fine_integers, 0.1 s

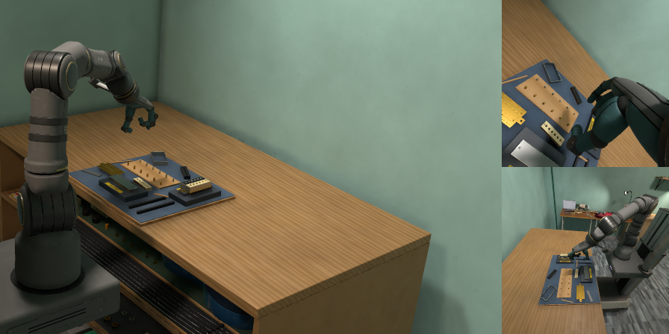R 449 245 156, 0 2 -100, 100 0 0, 28, tips 13 11 90, 13 67 91, 5 37 63. Base. Camera -618 -1243 843, 65 66 -38, 73 -67 10
44921,24525,15566,-22064,-22100,-194,2791,1324,1148,9042,1334,6720,9119,515,3678,6277,0,0,0

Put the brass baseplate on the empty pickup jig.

43749,29465,11905,-22035,-22118,-262,2810,1316,1145,9033,1276,6724,9127,517,3680,6289,-2,-11,0
